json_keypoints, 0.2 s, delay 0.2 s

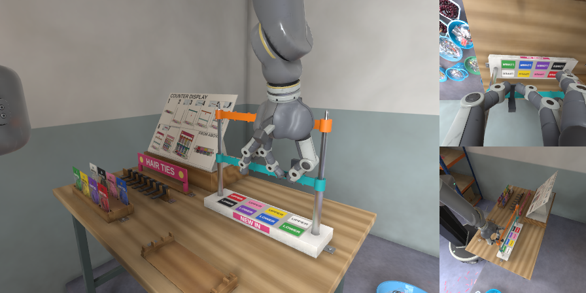R 493 -347 180, 29 -7 -95, 44 89 7, 5, tips 0 -15 176, 30 94 176, 0 14 178, -30 102 174. Base. Camera -41 -343 375, 93 26 -25, 26 -96 -1
{"arm": {"points": [458.0, -338.3, 294.5, 487.4, -357.9, 179.2, 498.7, -335.4, 181.0], "thumb": [0.0, -15.0, 175.5], "index": [30.3, 94.2, 176.2], "middle": [0.0, 13.5, 177.7], "ring": [-30.3, 101.9, 174.0]}, "base": [0.0, 0.0, 0.000]}

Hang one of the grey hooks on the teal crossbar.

{"arm": {"points": [463.7, -347.5, 291.5, 494.4, -365.4, 176.5, 503.3, -347.5, 177.8], "thumb": [0.0, -9.2, 173.3], "index": [30.3, 94.0, 176.3], "middle": [0.0, 3.6, 173.7], "ring": [-30.3, 108.5, 169.1]}}
